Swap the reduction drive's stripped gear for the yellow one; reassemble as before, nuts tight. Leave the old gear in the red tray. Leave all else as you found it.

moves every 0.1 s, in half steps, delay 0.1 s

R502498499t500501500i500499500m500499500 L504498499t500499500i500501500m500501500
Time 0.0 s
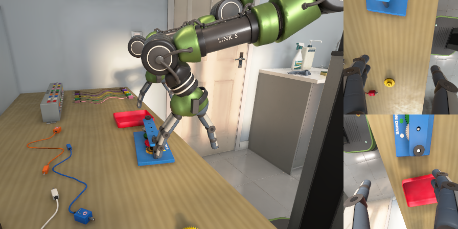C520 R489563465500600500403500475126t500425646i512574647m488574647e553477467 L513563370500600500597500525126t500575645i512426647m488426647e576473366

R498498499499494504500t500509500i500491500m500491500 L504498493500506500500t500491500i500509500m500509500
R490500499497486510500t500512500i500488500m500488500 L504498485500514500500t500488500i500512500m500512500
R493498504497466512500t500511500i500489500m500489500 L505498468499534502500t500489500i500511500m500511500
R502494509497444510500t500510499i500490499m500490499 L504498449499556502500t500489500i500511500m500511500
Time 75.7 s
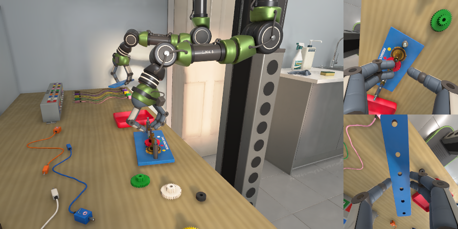C520 R437556542502600500596498471033t500474645i512525646m488525646e540497543 L486569414507600504417508446023t500521629i512481631m488481631e580497442

L505500531502508501500
hold
hold
hold
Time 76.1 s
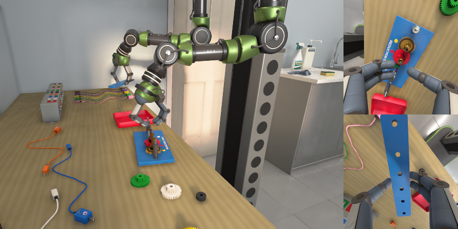C520 R437556542502600500596498471033t500474645i512525646m488525646e539497543 L487569420507600504414508450023t500521629i512481631m488481631e582497442

hold
L502512501
L502528501
L502546501
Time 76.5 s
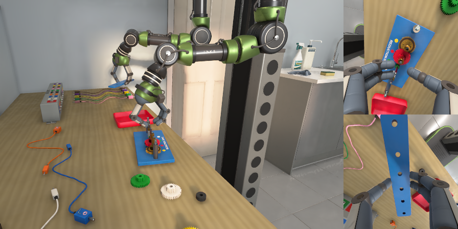C520 R437556542502600500596498471033t500474645i512525646m488525646e540497543 L487570420507600504414508450023t500521629i512481631m488481631e582497442

L502558501
L502554501
L502544501
L503528499
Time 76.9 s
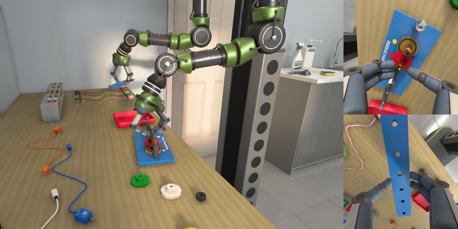C520 R437556542502600500596498471033t500474645i512525646m488525646e540497543 L487578420507600504414509450023t500521629i512481631m488481631e580497442

hold
hold
L502500501
hold
hold
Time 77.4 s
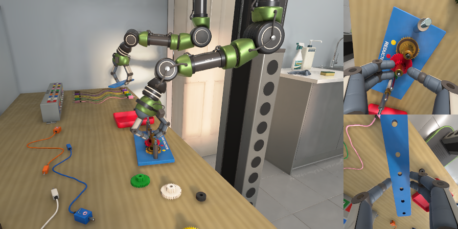C520 R437556542502600500596498471033t500474645i512525646m488525646e540497543 L487581420507600504414508450023t500521629i512481631m488481631e579497441

Lt500496500i500504500m500504500
Lt500495500i500505500m500505500
Lt500495500i500505500m500505500
Lt500495500i500505500m500505500
Lt500495500i500505500m500505500
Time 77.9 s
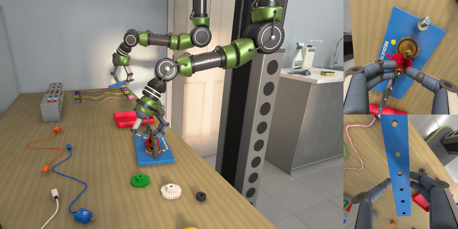C520 R437556542502600500596498471033t500474645i512525646m488525646e540497543 L487581420507600504414508450015t500516629i512485631m488485631e579497441

Lt500495500i500505500m500505500
Lt500495500i500505500m500505500
Lt500499499i500501499m500501499
Lt500498497i500502498m500501498
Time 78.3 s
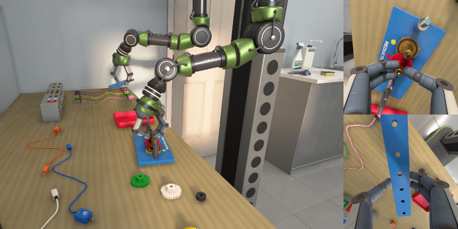C520 R437556542502600500596498471033t500474645i512525646m488525646e540497543 L487581420507600504414508450005t500512630i512489631m488490631e579497441

Lt500497497i500503498m500502498
Rt500520493i500483495m500483495 L503496499
L503486499
L503472499
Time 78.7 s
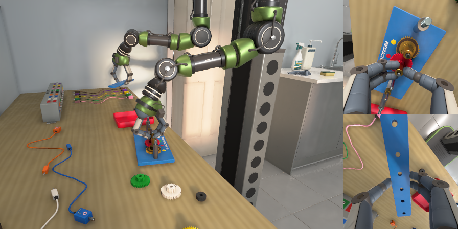C520 R437556542502600500596498471033t500474645i512525646m488525646e540497543 L487581420507600504414508450005t500512629i512489630m488490630e579497442

L502456501
L501446503
L499442511500502500500
L497446521500506500500
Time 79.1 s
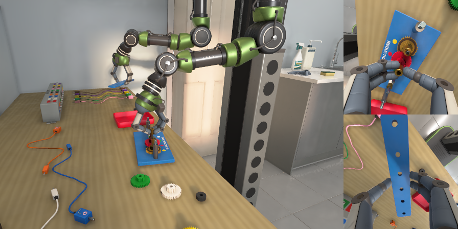C520 R437556542502600500596498471033t500474645i512525646m488525646e540497543 L487576420507600504414508450005t500512629i512489630m488490630e580497442

L493466539500512500500
L492488551500518500500
L492512547500516500500
L496524533
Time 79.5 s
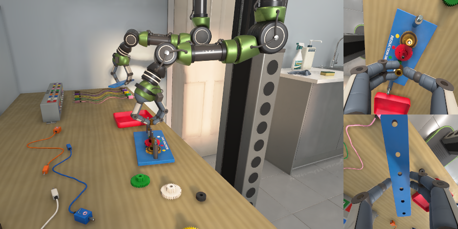C520 R437556542502600500596498471033t500474645i512525646m488525646e540497543 L486570425507600503411508454005t500512629i512489630m488490630e582497442

L499522517
L499514506502502501500
hold
hold
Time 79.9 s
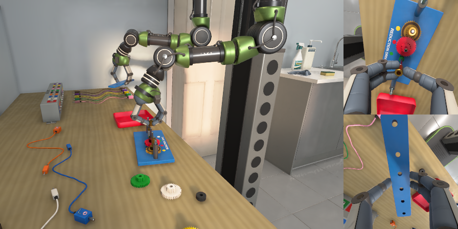C520 R437556542502600500596498471033t500474645i512525646m488525646e540497543 L485573429508600503409508458005t500512629i512489630m488490630e581497441

hold
L502502501498500495500
L502506501497500492500
L502510501495502491500
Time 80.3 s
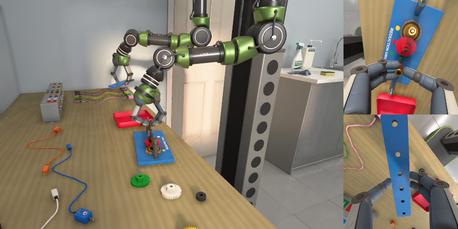C520 R437556542502600500596498471033t500474645i512525646m488525646e540497543 L485573429509600503410510459005t500512629i512489630m488490630e580497441

L503514499
L503518499
L504522502499500497500
L502532501
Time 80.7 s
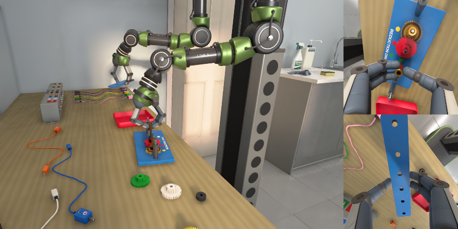C520 R437556542502600500596498471033t500474645i512525646m488525646e540497543 L485576429512599501409512459005t500512628i512489630m488490630e578497441

L502542501
L503542499t500497499i500503498
L503534499
L503520499
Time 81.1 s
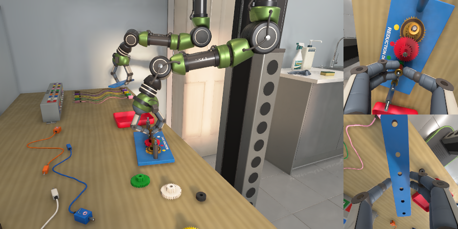C520 R437556542502600500596498471033t500474645i512525646m488525646e540497543 L485582429513599501410512459005t500512629i512489630m488490630e576497441

hold
hold
hold
hold
L502500501500498500500t500499500i500502499m500501500
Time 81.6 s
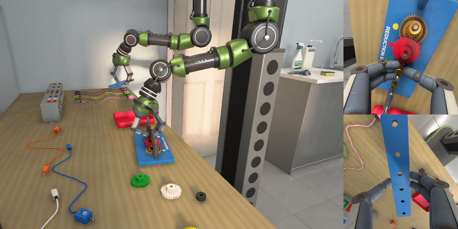C520 R437556542502600499596498471033t500474645i512525646m488525646e540497543 L485584429513599501410512459005t500512629i512489630m488490630e575497441

L502496501t500500499i500501500m500501500
L503480499t500502500i500498500m500498500
L503458499t500503500i500497500m500497500
L503434493501500503500t500504500i500496500m500495500
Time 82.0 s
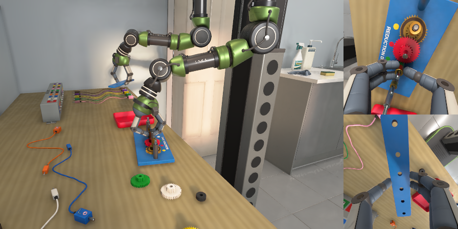C520 R437556542502600500596498471033t500474645i512525646m488525646e540497543 L485581429513599501410512458009t500514629i512488631m488488631e576497441

L506424483503496503500t500508500i500491500m500491500
L512444459504488506500t500507500m500491500
L515478443503480508500t500506500m500494500
L515526448501482507500i500497500
